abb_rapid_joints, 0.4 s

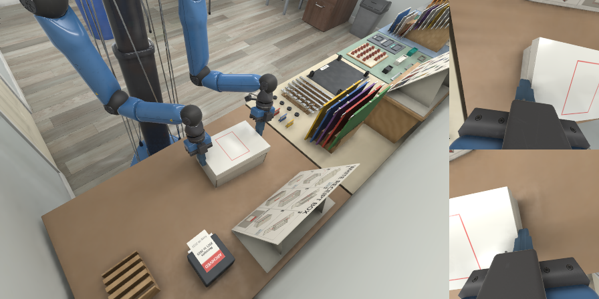R joints -44 12 96 -8 -93 36, 447 92 102, 27 6 -96, 11 -99 -4, 0. L joints 36 -2 115 18 -103 -26, 415 376 118, 30 -15 -94, 5 -98 17, 0. Torso joints 720. Base. Camera 927 -107 914, -50 31 -81, 44 90 7
T_ROB_R: MoveAbsJ [-43.8,11.6,95.9,-8.3,-93.3,36.4], vmax, fine, tool0;
T_ROB_R: g_MoveTo 0.0;
T_ROB_L: MoveAbsJ [35.8,-2.1,114.8,17.6,-103.0,-26.0], vmax, fine, tool0;
T_ROB_L: g_MoveTo 0.0;
Set_torso [720.1];
Set_base [0.0,0.0,0.0];

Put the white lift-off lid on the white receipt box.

T_ROB_R: MoveAbsJ [-43.6,14.9,90.9,-7.5,-96.2,36.2], vmax, fine, tool0;
T_ROB_L: MoveAbsJ [35.8,0.3,108.3,18.8,-104.3,-25.8], vmax, fine, tool0;
T_ROB_L: g_MoveTo 0.5;
Set_base [0.0,0.1,0.0];
